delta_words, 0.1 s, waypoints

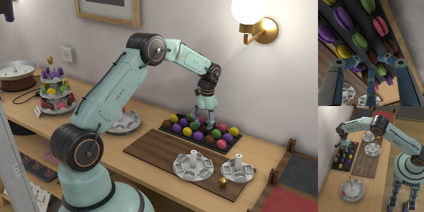R 192 748 1201, 0 100 0, 99 0 -16, 37, tips 0 -27 147, 23 13 147, -23 14 147. Base. Camera 1656, -1 48 88, 100 1 0

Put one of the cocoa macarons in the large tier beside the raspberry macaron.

R down 12 ccw 1t500500500i500500500m500500500 B500500501
